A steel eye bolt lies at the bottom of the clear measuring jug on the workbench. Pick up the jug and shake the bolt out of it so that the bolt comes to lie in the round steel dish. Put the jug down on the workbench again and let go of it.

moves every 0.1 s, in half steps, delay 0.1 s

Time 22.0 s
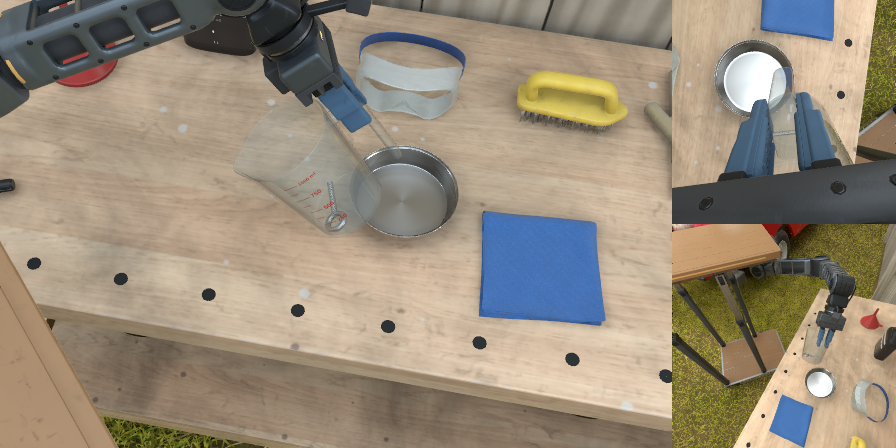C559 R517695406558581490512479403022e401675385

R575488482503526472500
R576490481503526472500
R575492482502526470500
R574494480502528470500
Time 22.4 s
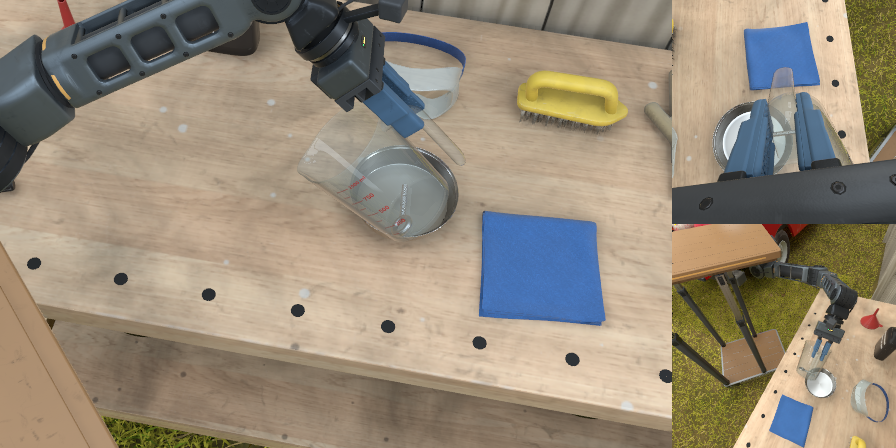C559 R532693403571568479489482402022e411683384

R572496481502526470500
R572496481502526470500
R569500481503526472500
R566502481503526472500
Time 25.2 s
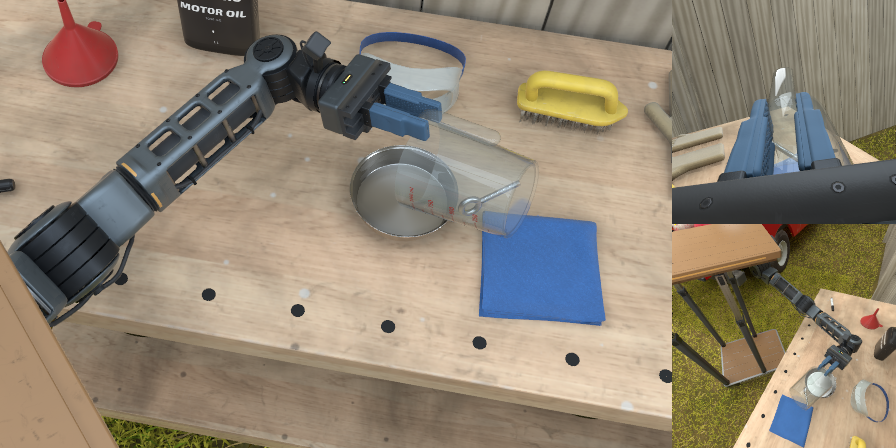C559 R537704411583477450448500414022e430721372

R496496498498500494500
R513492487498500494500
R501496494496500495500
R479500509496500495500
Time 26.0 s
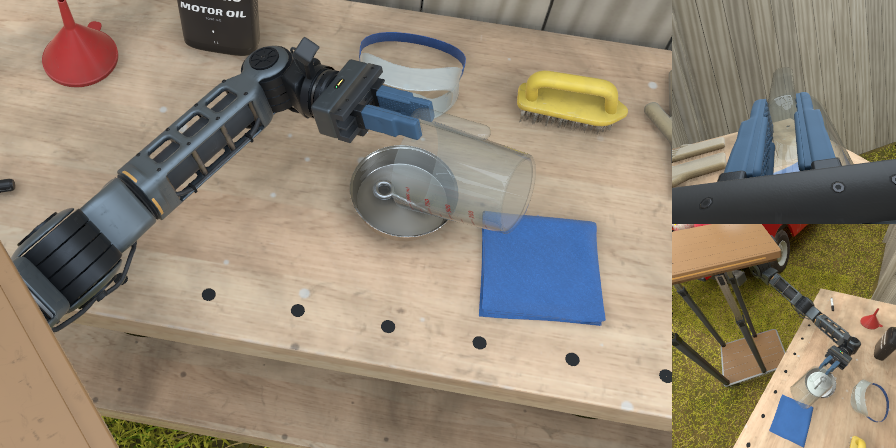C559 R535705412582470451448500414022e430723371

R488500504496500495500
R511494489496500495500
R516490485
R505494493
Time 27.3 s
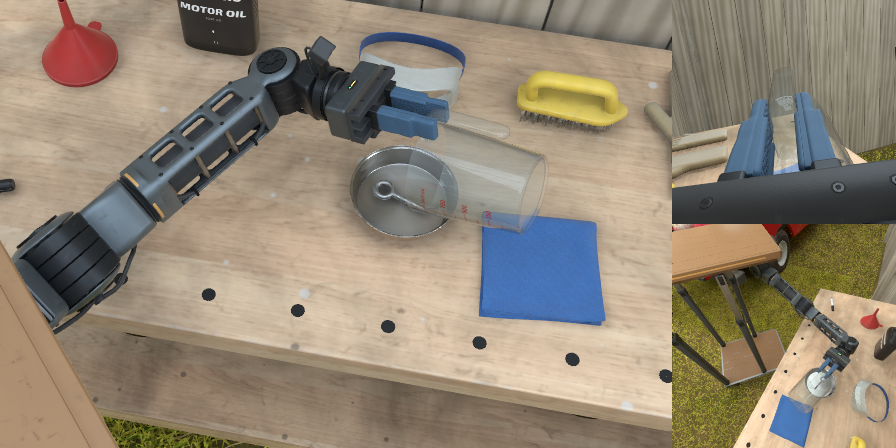C559 R541704411587476456453492412022e430725371

R521474494496484534500
R502474496497484535500
R486472498496484534500e445476531
R472474499496484534500e436468532
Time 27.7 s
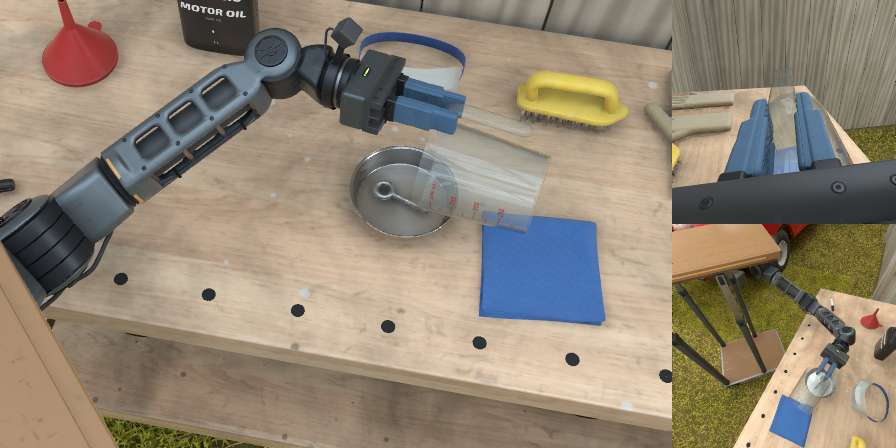C559 R544699411594497467467480408022e422723375

R459478499494484535500e433460535
R447480501494486535500
R439484500496486534500
R432488500496486534500
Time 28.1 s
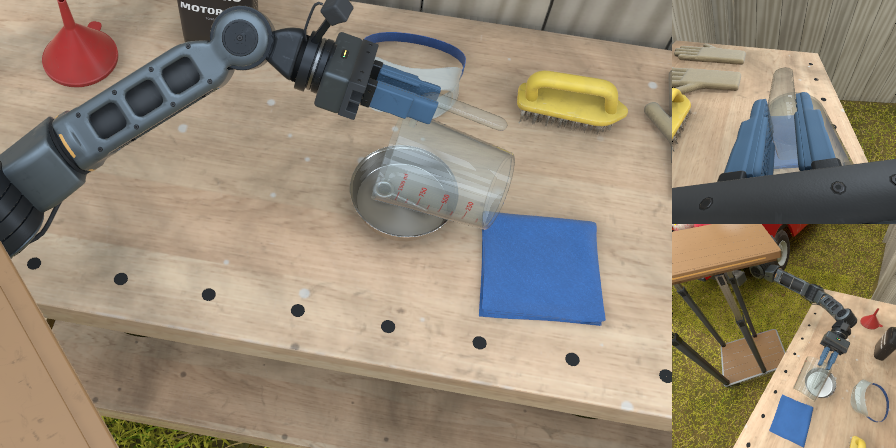C559 R535696411595520477484470406022e408715382

R428490499497484535500
R425494498496484537500
R425496498494486535500
R424500501496486534500
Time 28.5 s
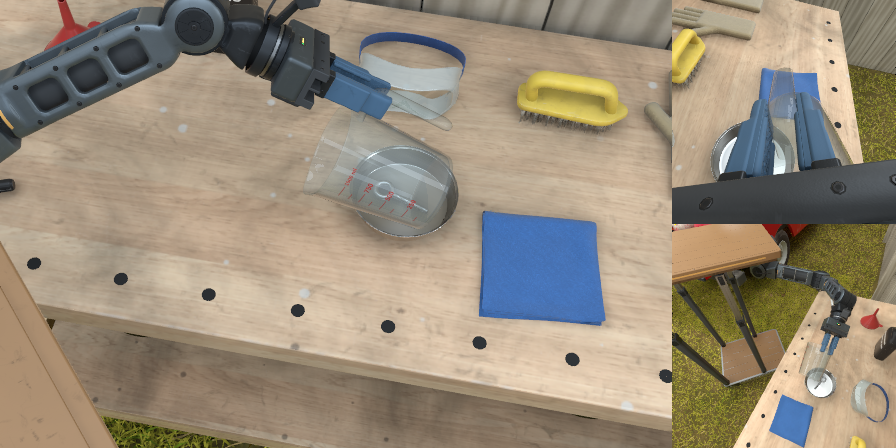C559 R520695411589543487503465406022e391701386

R428502499496486534500
R432506498496484537500
R438510498496484537500
R442512500497486535500
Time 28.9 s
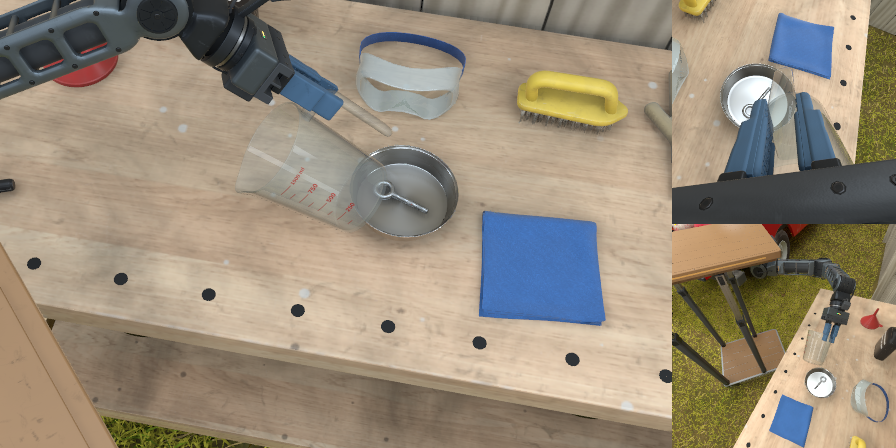C559 R506697412577564494522465409022e380687387

R446516499496486534500
R452518500494486535500
R454520500496484537500
R456522499496484537500
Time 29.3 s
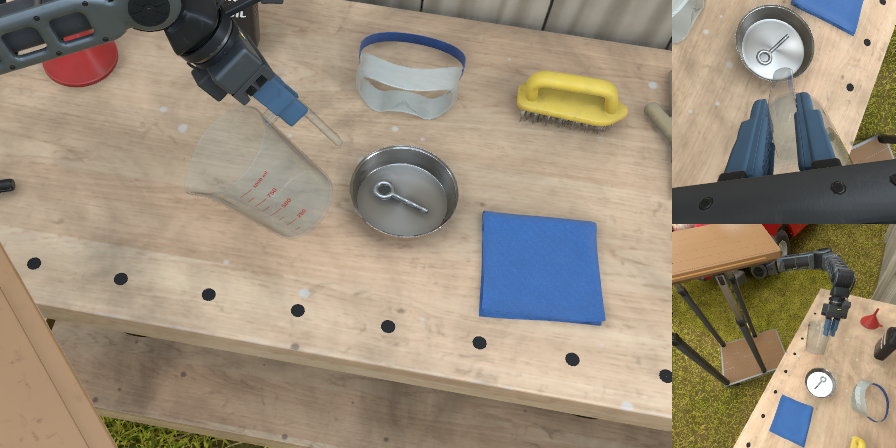C559 R495701412559581498539470413022e377676385

R459524497497484535500
R462526497497486535500
R466528496496486537500
R469530496494484535500
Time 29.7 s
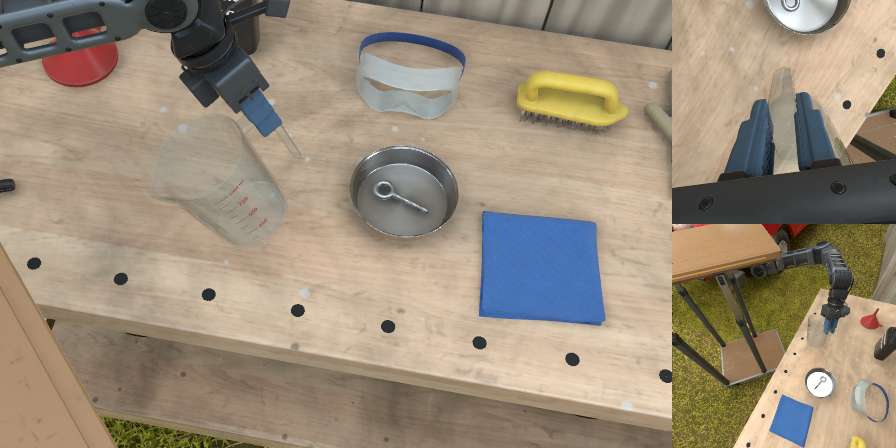C559 R486707412537593501555480419022e380667384

R472530497496484534500
R475530497497484535500
R478530497497486535500
R482540496497490528500
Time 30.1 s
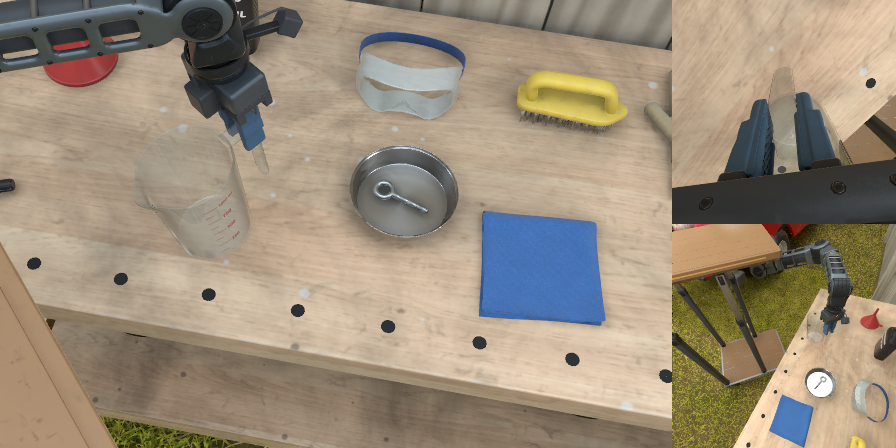C559 R481714412512599501568492427022e387662383

R485550497498492520500
R492548496
R498536497
R498524497
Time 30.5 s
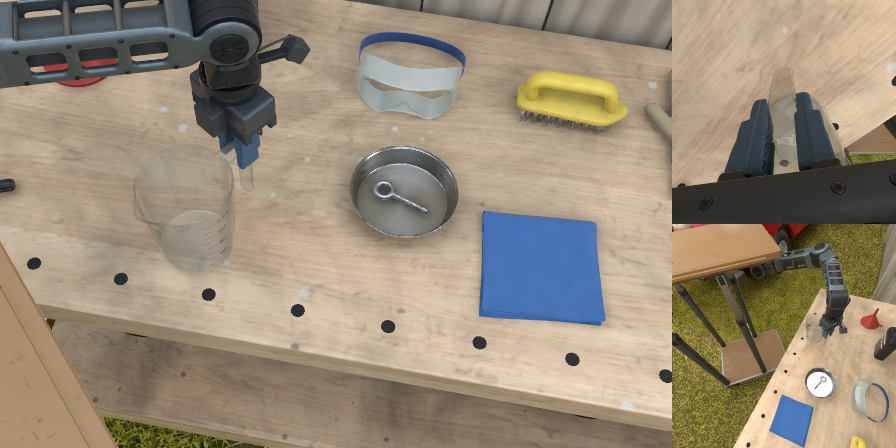C559 R478725412501600500572499430022e393664383

R498514497
R500504497
hold
hold
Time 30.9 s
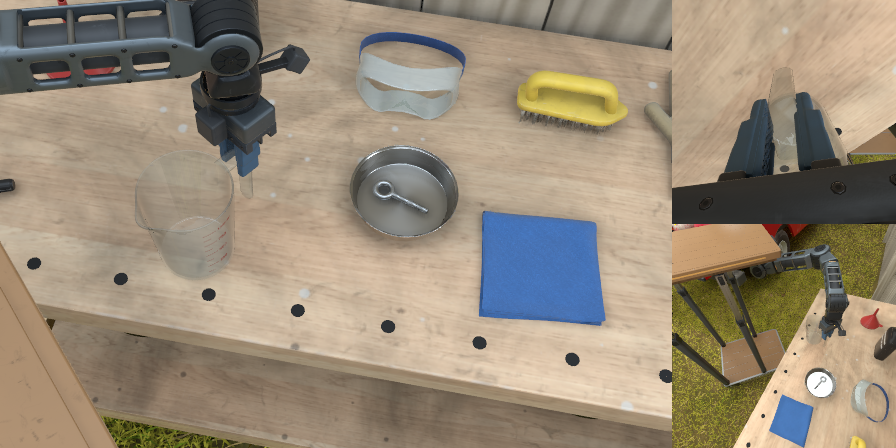C559 R478728412500600500571500430022e393666384

hold
R500498497500500500524
hold
hold
hold
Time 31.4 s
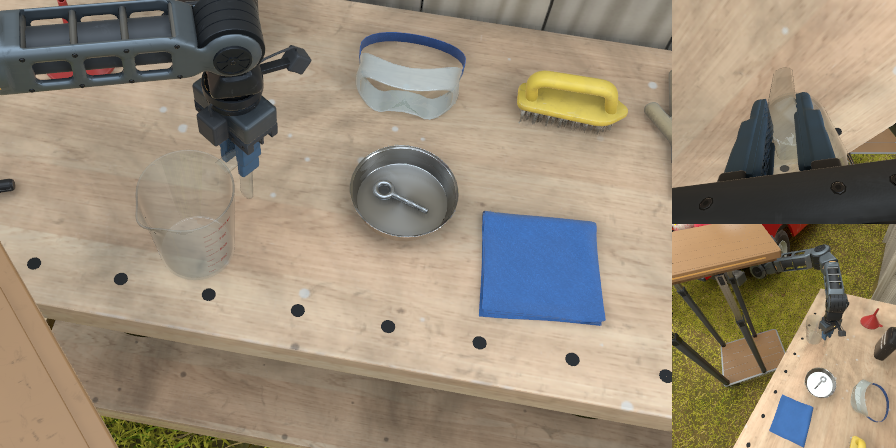C559 R478728412500600500571500430022e393666384

hold
hold
hold
hold
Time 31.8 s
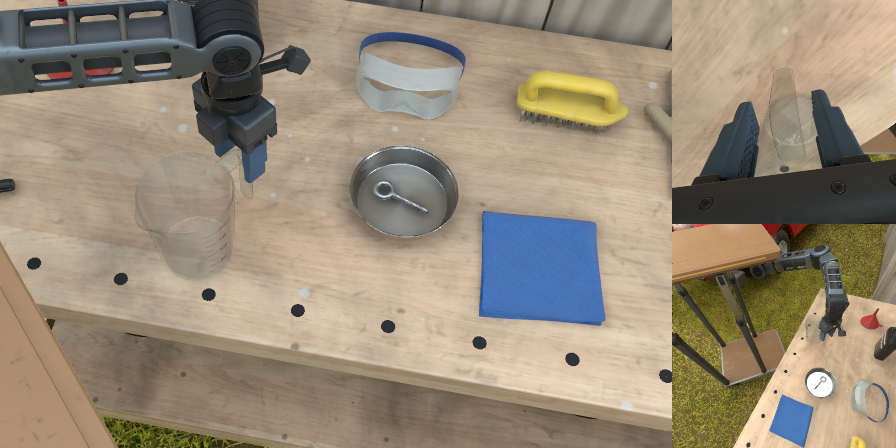C559 R478728412500600500571500430046e393666384

R499488498500500500540
R499476498500500500540
R499454498502500499539
R500430497
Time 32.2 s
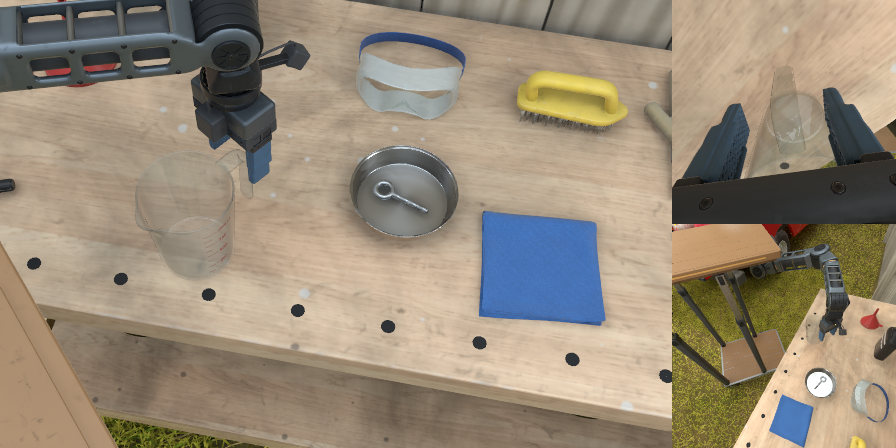C559 R478725412500600499572499430068e393666384

R500414497500500500500
R500410497
R499422498
R499442498
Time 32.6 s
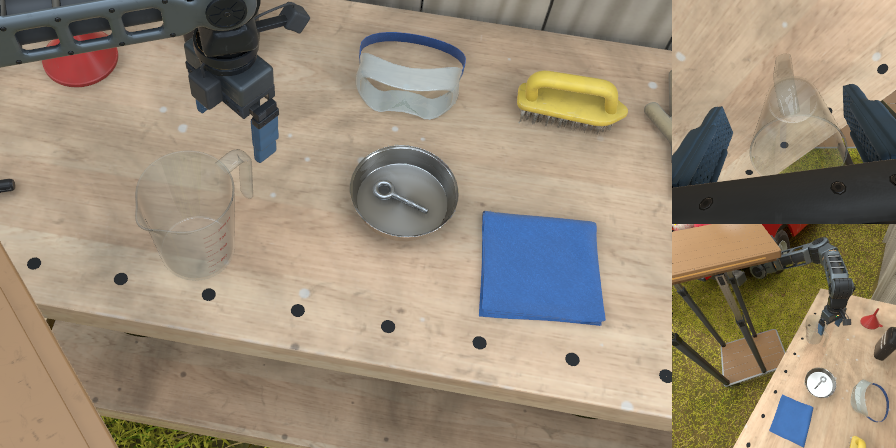C559 R478708412501600500572499430093e394658381

R500466497
hold
hold
hold
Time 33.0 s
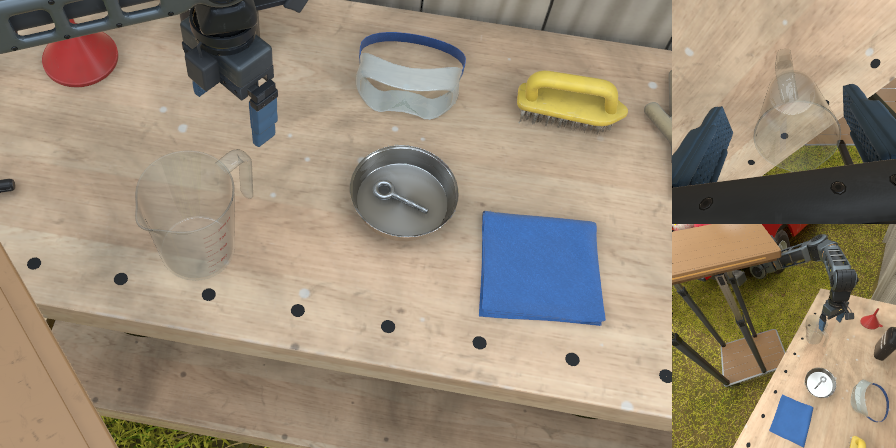C559 R478703412501600500572499430093e395654380

hold
hold
hold
hold
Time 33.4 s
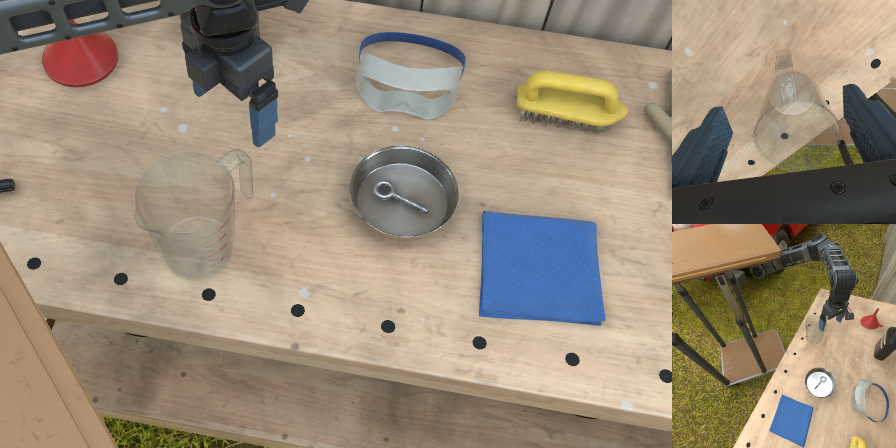C559 R478703412500600500572499430093e395654380

hold
hold
hold
hold
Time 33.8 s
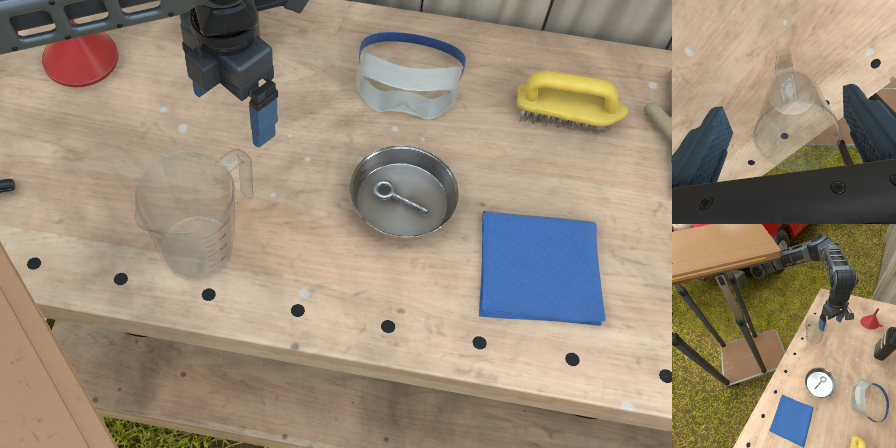C559 R478703412500600500572499430093e395654380

done
